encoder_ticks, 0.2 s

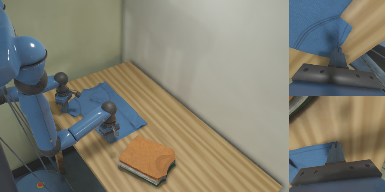R joints -4 -3 107 0 -104 -85, 412 -189 815, 0 0 -100, -100 0 0, 3. L joints -15 -16 119 0 -103 139, 324 150 815, 0 0 -100, -83 -56 0, 2. Torso joints 699. Base. Camera -148 -1115 2016, 49 59 -64, 80 -60 6
1997,2010,3267,2049,869,1077,3,1874,1864,3402,2047,880,3631,2,699,0,0,2048

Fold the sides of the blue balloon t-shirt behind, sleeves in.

1997,2012,3264,2050,869,1078,1,1877,1867,3399,2047,879,3629,0,699,0,0,2048
